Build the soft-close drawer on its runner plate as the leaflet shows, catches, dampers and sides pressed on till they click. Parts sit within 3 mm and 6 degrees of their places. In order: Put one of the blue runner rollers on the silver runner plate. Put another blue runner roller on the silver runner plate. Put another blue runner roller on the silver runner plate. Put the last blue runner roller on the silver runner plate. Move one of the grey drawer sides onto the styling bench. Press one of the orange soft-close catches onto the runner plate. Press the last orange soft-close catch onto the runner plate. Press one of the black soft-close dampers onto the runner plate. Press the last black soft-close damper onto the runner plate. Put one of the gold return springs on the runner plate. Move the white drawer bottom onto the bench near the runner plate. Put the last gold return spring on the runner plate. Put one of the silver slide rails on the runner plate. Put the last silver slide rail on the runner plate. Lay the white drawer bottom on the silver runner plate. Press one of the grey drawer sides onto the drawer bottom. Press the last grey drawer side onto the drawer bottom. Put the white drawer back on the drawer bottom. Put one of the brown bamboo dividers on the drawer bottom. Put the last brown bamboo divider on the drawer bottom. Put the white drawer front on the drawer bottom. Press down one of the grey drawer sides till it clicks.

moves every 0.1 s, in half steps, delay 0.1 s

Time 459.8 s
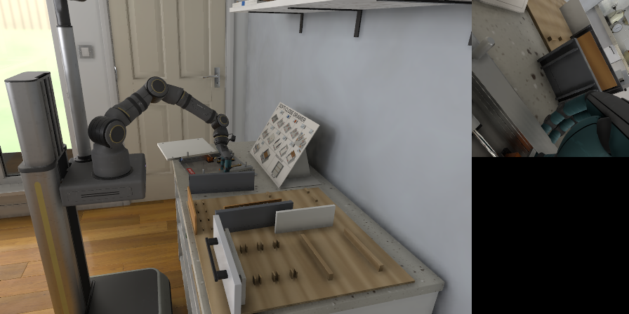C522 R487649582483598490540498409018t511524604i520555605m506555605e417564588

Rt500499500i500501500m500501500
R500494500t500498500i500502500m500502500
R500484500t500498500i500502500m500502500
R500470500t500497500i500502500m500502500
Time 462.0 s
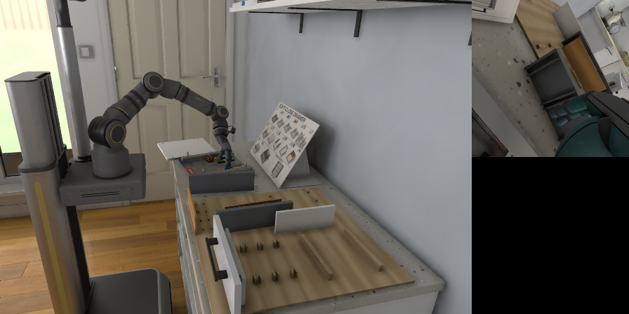C522 R487640582483598490540498409081t513490603i518589604m504589606e415559586

hold
B495503500
B486508500
B476513500
B467519501
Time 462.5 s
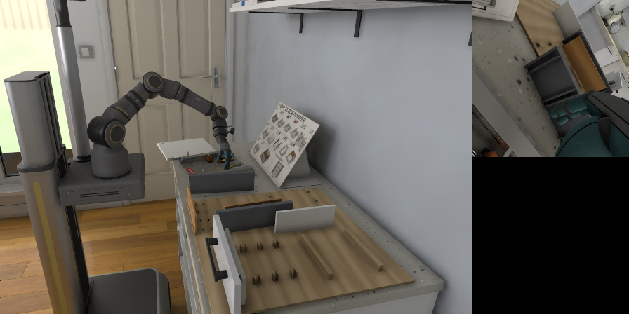C522 R485640583482598490540498409081t513489603i518589604m504590605e412559587

B458523501
B451527501
B446530501
B442533501
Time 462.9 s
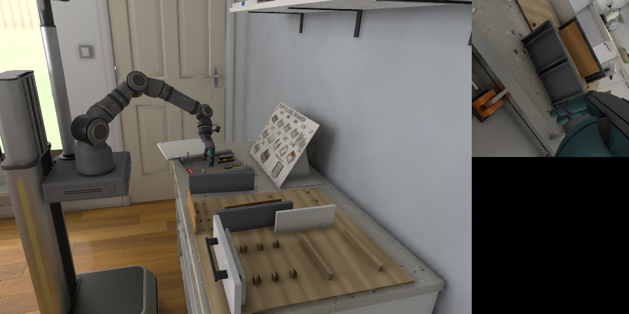C522 R466640588483598490541498409081t513489603i518589604m504590605e394559592

B440534501
B439534501
B441533501
B444532500
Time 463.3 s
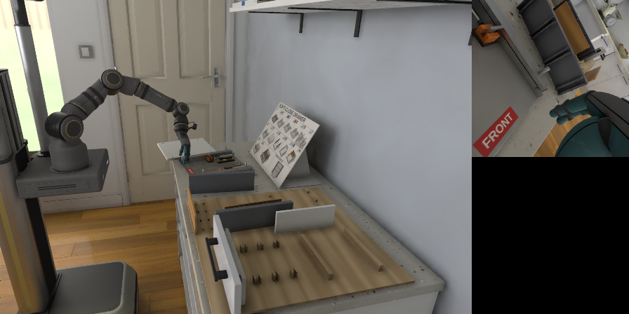C522 R438640596483598490541498409081t513489603i518589604m504590605e367559599

B450529500
B456525501
B464520501
B472515500
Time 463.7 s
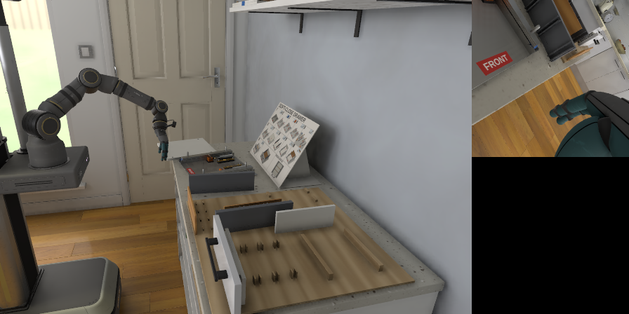C522 R414639603483598490541498409081t513489603i518589604m504590605e343559606

B482510500
hold
hold
hold
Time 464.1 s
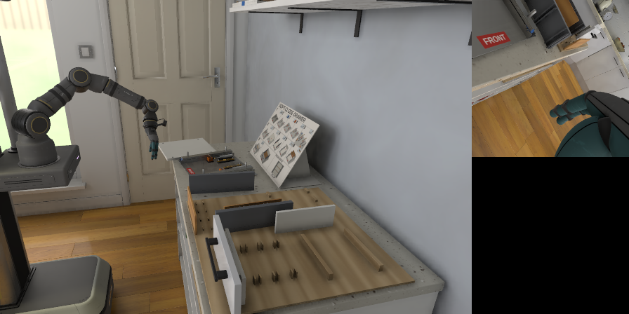C522 R405639605483598490541498409081t513489603i518589604m504590605e334559608

hold
hold
R503480494494488503500t500511502i500495501m500494500
R507460489489474507500t500516502i500490501m500489500
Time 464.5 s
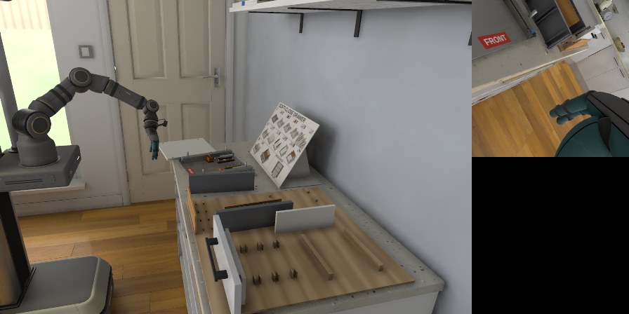C522 R405640605483598490541498409081t513489603i518589604m504590605e334559608

R513446487481456512500t500516501i500487501m500488500
R514446484474444515500t500511500i500488500m500488500
R517452486468434518500t500510500i500489500m500488500
R519456488466430520500t500506500i500489500m500488500
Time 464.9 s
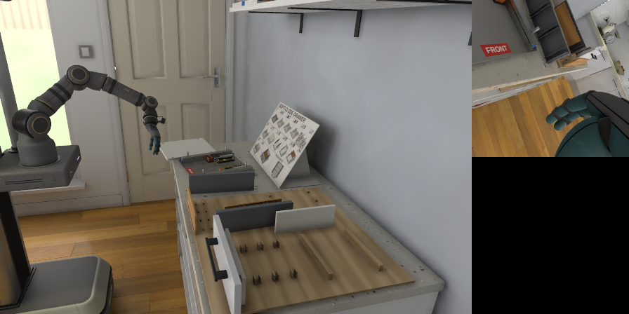C522 R407633603481596479557494418058t513506605i518576606m504578605e332556607

R519462492464428522500t500508500i500490500m500489500
R520464496462428524500t500505500i500496500m500495500
R520470500460430525500i500496500m500496500
R518472502460430525500t500501500m500499500
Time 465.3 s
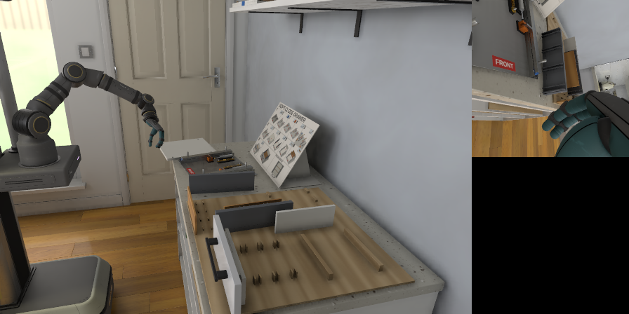C522 R410627601483588455584489447038t513514605i518564606m504565605e328553607

R519474506459430525500t500508498i499492498m500496499
R517476510459432525500t500502499i500498499m500499499
R516478516457432525500t499500500i500501500m500499500
R514482521457432525500t500497501
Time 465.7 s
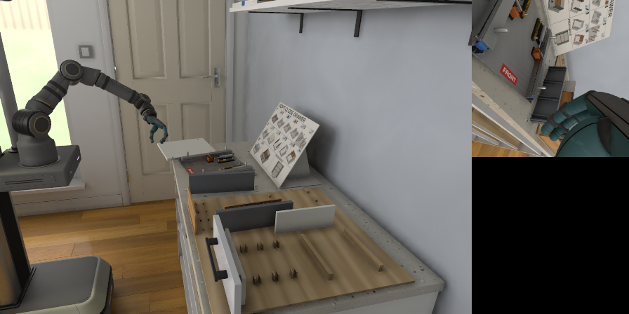C522 R413622601493574433598494484029t513519604i517559604m504562605e326551606

R515486523457432525500
R513488527454434523500
R511490529454434523500
R510492531452434523500
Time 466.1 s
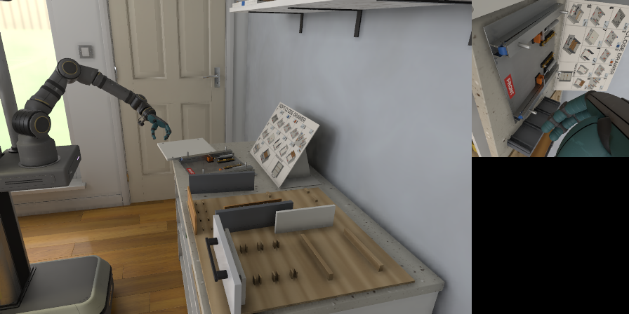C522 R416619604512556418598508520034t513516605i518562605m504562605e323549606

R506496536452434523500
R504500540452434521500
R501502542452436521500
R499506544450436520500
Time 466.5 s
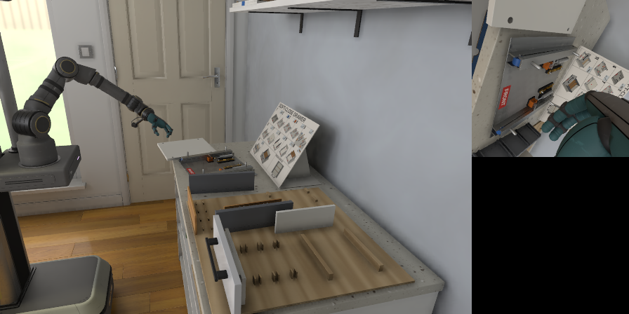C522 R418617609536537414583528547034t513516605i518562605m504562605e321548605

R497508547450436520500
R493510549450434518500
R489514549450434518500
R485518550450434518500
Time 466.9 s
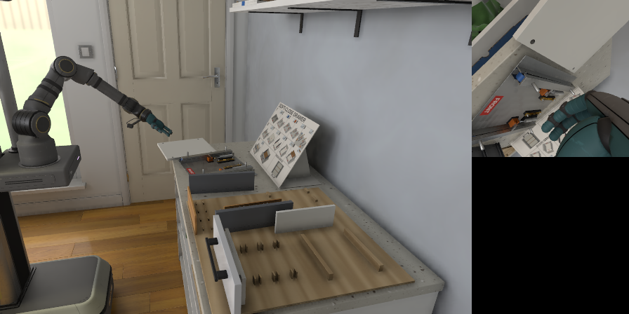C522 R418618617561520424560551562034t513516605i518562605m504562605e319547605

R482522552449434516500
R480524553449436514500
R476528553449436514500
R472530553449434512500
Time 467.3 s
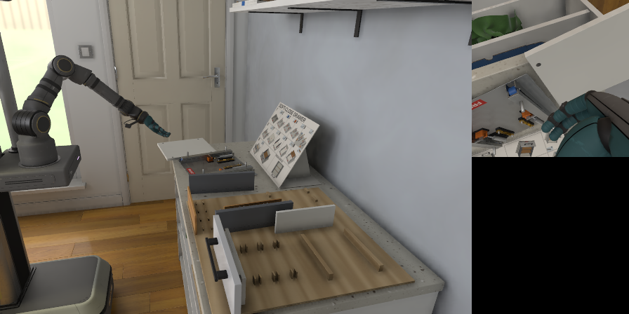C522 R416621626584508446533572561034t513516605i518562605m504562605e318546605

R466534554449434512500
R464538552449434510500
R457542551451434510500
R455546549451432510500
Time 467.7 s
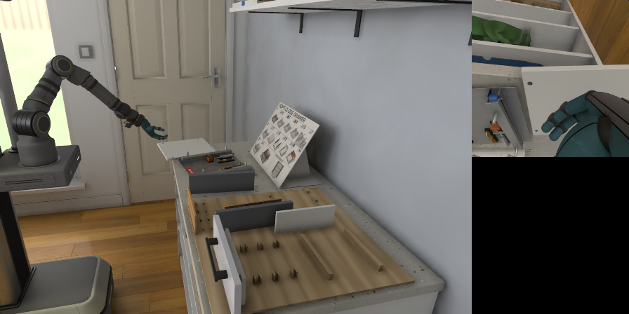C522 R412625635597503476508588546034t513516605i518562605m504562605e316547606

R451550548451432508500
R449554544453434507500
R448556540456438505500
R451556534460442504500
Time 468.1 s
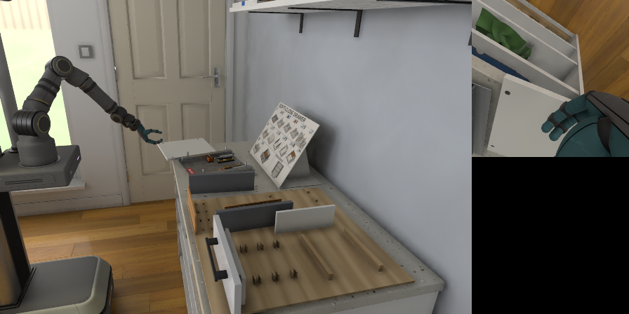C522 R405633644599506511492598521034t513516605i518562605m504562605e315547607

R459558527468452504500
R466554520474462503500
R477542511484476502500
hold
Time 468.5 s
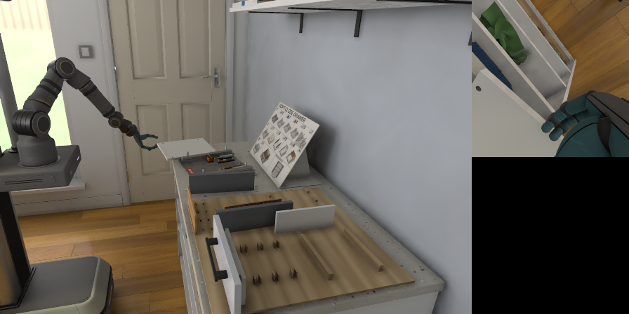C522 R397642650593512536488599499034t513516605i518562605m504562605e317549608

hold
hold
R500500500
hold
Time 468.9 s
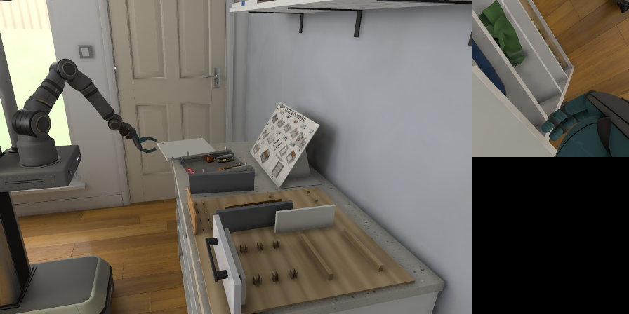C522 R396645651590514541487599494034t513516605i518562605m504562605e318550608

R502502500
R514518500
R527534503
R541544505
R549544511
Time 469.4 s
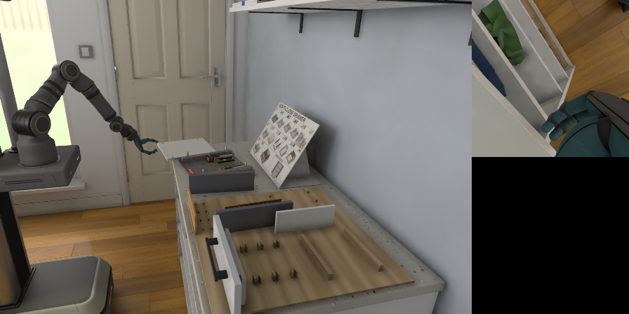C522 R398648651590514541487599494034t513516605i518562605m504562605e320551609

R556532516
R561518521
R559506524
R553500520
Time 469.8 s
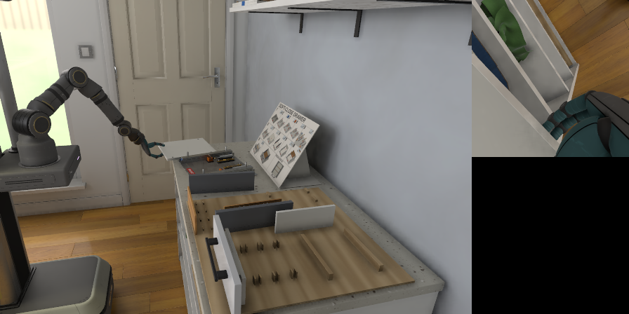C522 R406653654590514540487599494034t513516605i518562605m504562605e326558612

R536500514
hold
hold
hold
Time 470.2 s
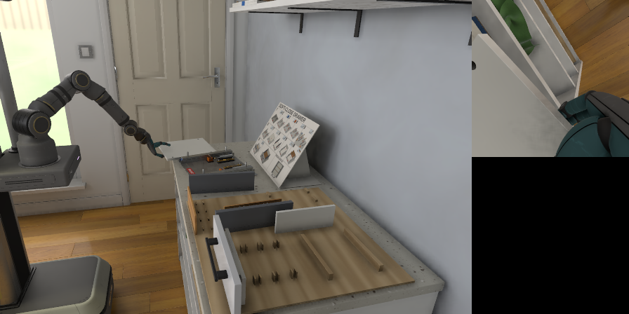C522 R412653657590514541487599494034t513516605i518562605m504562605e328562614

hold
R500496498502500498500t500504500i500497500m500497500
R500494498502502496500t500506500i500495500m500495500
R500496496503502494500t500506500i500495500e494500503
R498498498503502494500t500506500i500495500m500495500
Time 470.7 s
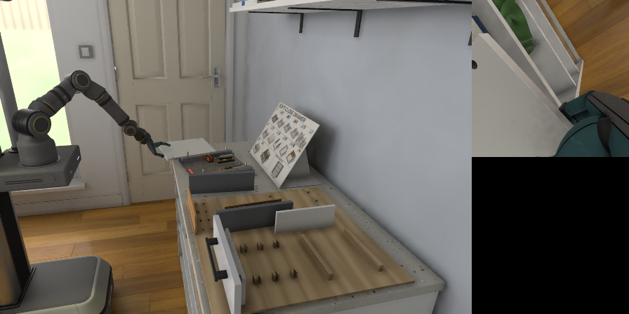C522 R412653657591513540488599495028t513520605i518560605m504560605e328562613

R498498498505500491500t500505500i500500499m499500500
R500498498505500491500t500505500
R500498496505500491500t500505500i500501500
R500500496503500492500t500505500
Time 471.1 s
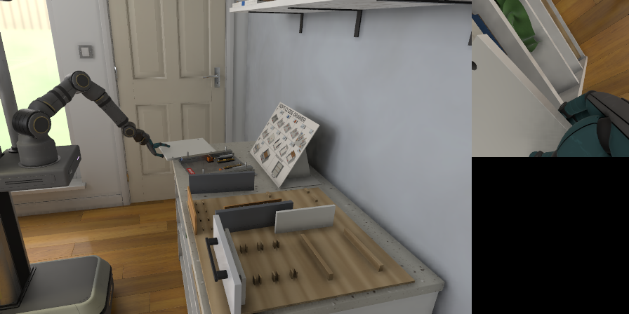C522 R412653656591508540493600497022t513526605i518560605m503560606e328562614

R498500496503500492500t500505499i500501500
R498500498503500492500t499505500
R500498498503500494500t499504500
R500496498503500494500t500503500
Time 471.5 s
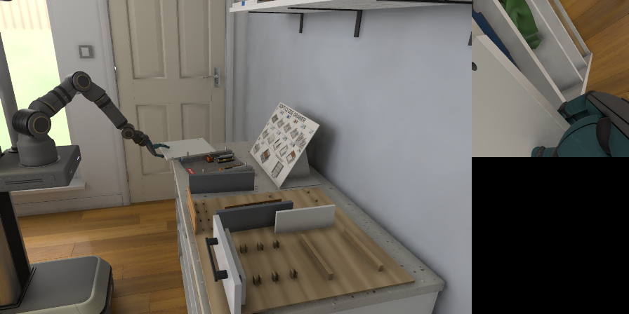C522 R411653656591503540497600499018t513531605i518562605m503561606e329563614

Rt500505500
Rt500502499m501498499
R500496498502500498500t501507497i500495499m501495498
Rt502515492i499488497m501491497
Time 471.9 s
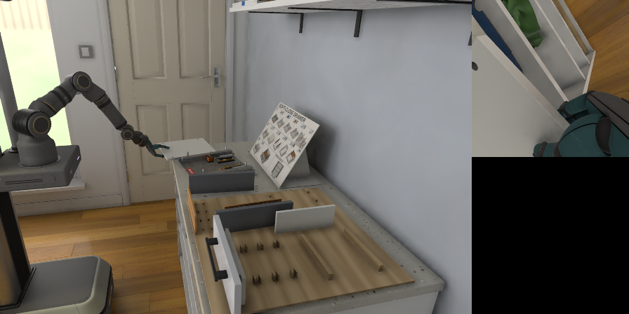C522 R411653656592501540499600500014t513535604i518562605m503562606e329563614

Rt503523487i499482495m500488496
Rt503521488i499483495
R502494498t503519489m500489496
R504480500
R506462501
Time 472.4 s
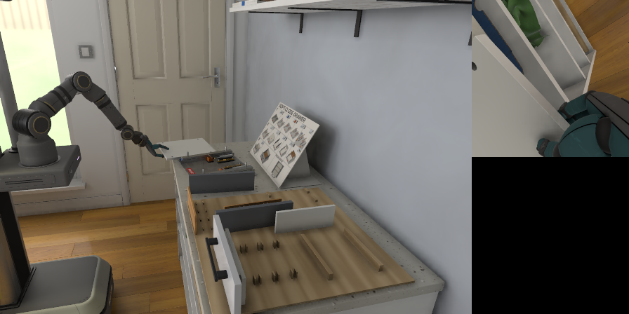C522 R411653656592500540500600500007t513540602i517559604m503559605e329563614

R508442503
R510430503502500498500
R510426503503500492500
R510428503508500485500
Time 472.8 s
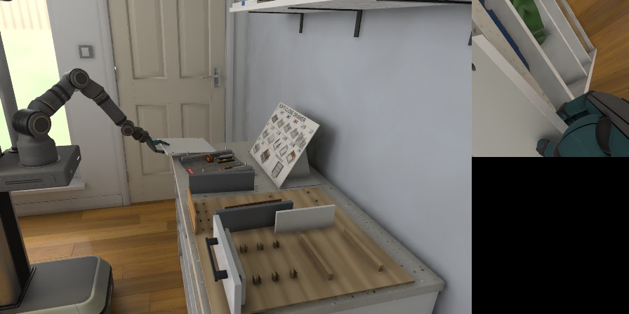C522 R412646657591500540500600500007t513539602i517559604m503559605e327559612

R508434503510500479500
R508440501511500475500t503522488i500486496m500491498
R506448501513500472500
R506450501515500470500
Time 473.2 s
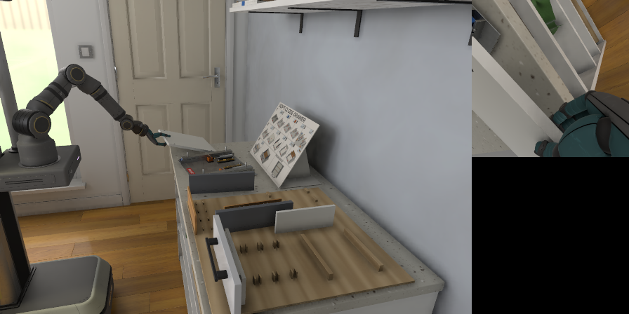C522 R414636657591491540508600503009t514537603i517557604m503558604e325555610

R504452502515500470500
R504452500513500470500t502524487m501492498
R504450500513500470500
R504448500513500470500
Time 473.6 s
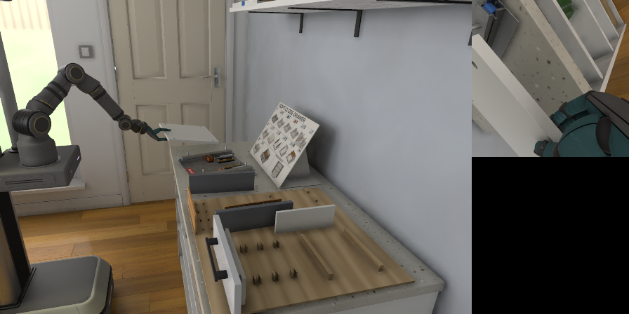C522 R414628658589476539522597510009t514537603i518558604m503558604e325554609

R504448500513500472500
R504450500511500477500e489500505
R502462500508500483500e491500505
hold
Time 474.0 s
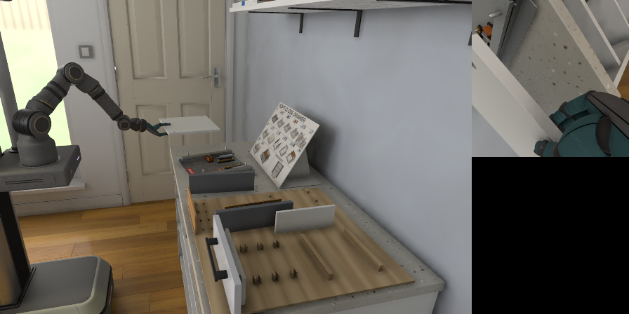C522 R415620658585462538534593515009t514537603i518558604m504559605e324553609

hold
R502492498
R502494498502500496500
hold
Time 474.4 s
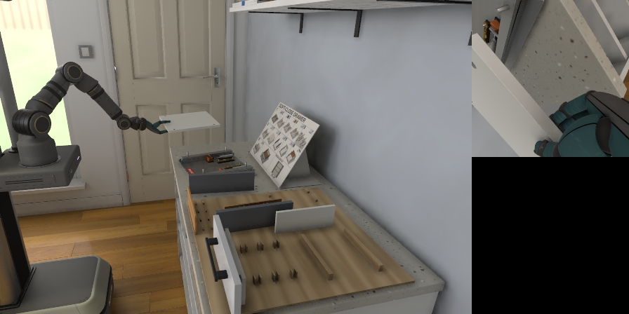C522 R415618658583459537537591517009t514537603i518558604m504559605e323553609

R500496498501500494500
Rt502524486 B502495500
B507485499
R504496496 B513474499
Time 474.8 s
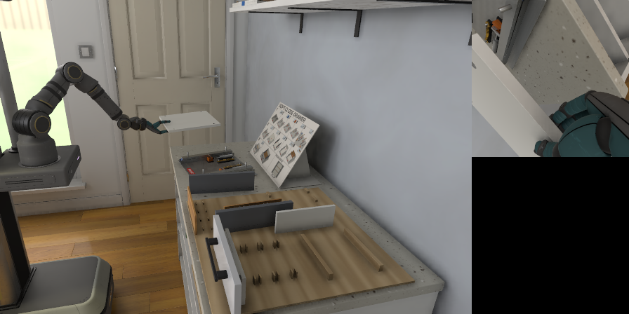C522 R415617657583458537538591517009t514537603i518558604m504559605e323553609

B518464499
B522455498
B525448498
B528443498
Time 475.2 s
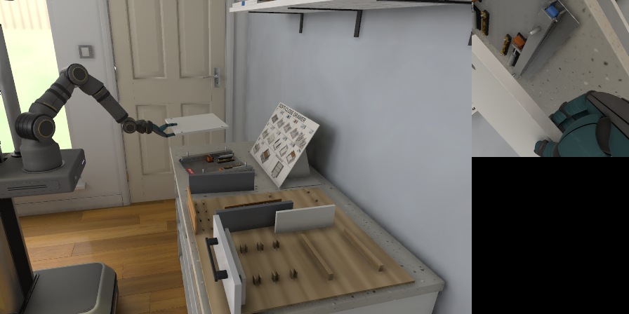C522 R428617642583458537539591516009t514537603i518558604m504559605e334553597

B530440497
B530439497
B529440497
R500496500504500496500 B528443498
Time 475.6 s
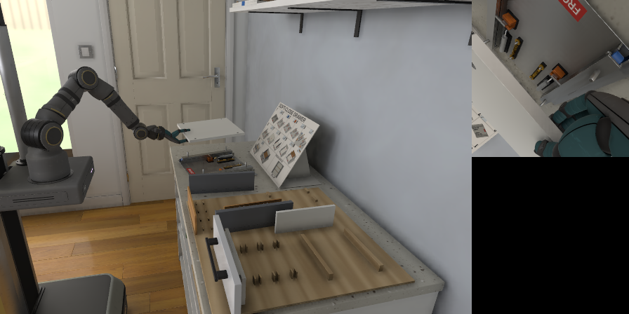C522 R447617620583458536539591516009t514537603i518558604m504559605e352553576

B526448498
R500498500 B522455498
B517463498
B513473499
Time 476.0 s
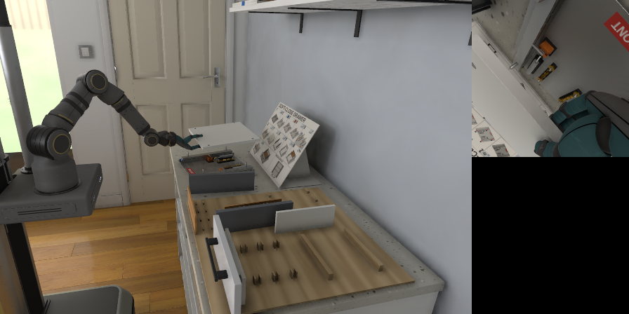C522 R462617602583457535539591517009t514537603i518558604m504559605e368553557

Rt501525485i499487497 B508484500
hold
hold
hold
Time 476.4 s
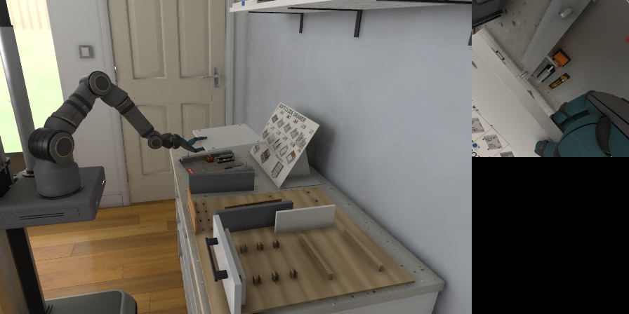C522 R466617597583457535539590517009t513538603i517558604m504559605e373553551

hold
hold
R492508497500498498500
R481522496498498500500
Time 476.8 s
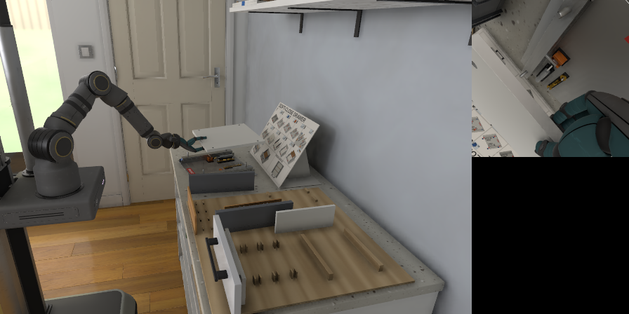C522 R466617597583457535539590517009t513538603i517558604m504559605e373553551

R469540495496494502500
R461552494494492505500
R457556495493492507500
R459554495493492507500
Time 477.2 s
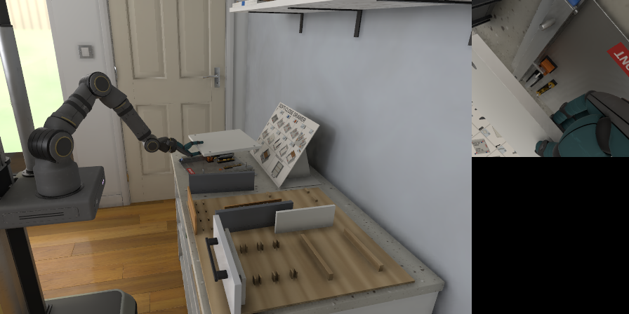C522 R461624597583461539536592515009t513538603i517558604m504559605e373554552

R465546494494494505500
R471536495496494502500
R481524496
hold
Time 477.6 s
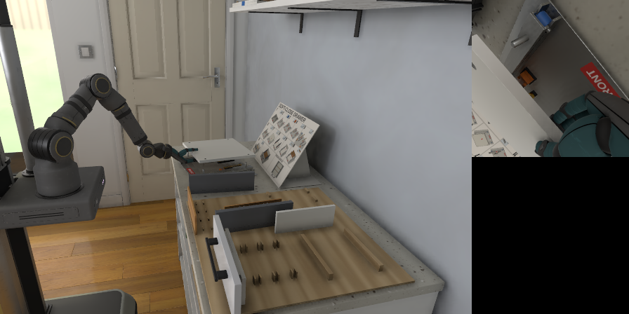C522 R456632596584466543532594513009t513538603i517558604m504559605e373556553

hold
hold
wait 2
R498500498
R496504498502502498500
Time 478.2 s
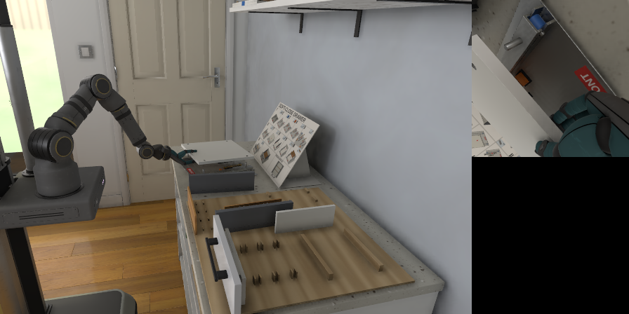C522 R455633596583467544531594513009t513538603i517558604m504559605e373556553

R494508499
R494510499
R496512498
R498512498
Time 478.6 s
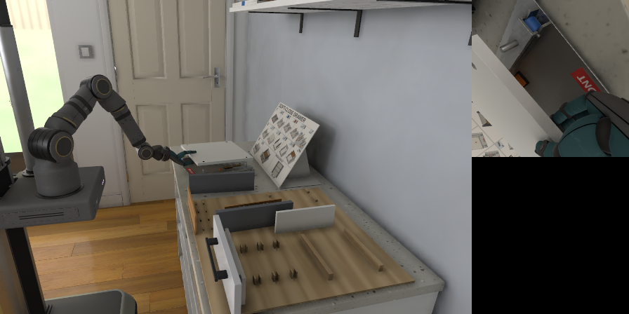C522 R454634596584467543531594512009t513538603i517558604m504559605e372557554

R500512498
R502512498
R502514498
R502514500
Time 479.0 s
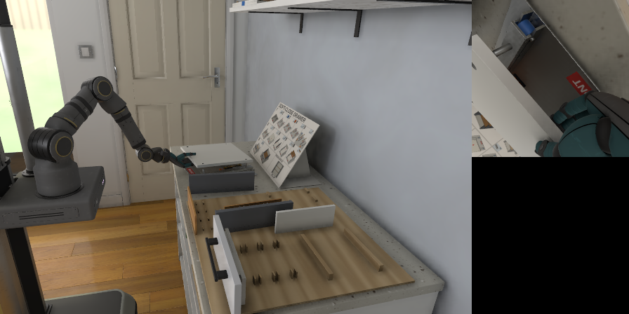C522 R454637596584467543531594512009t513538603i517558604m504559605e373559555

R500514500
R500512498
R500512498500500498500
R502510498500500500500
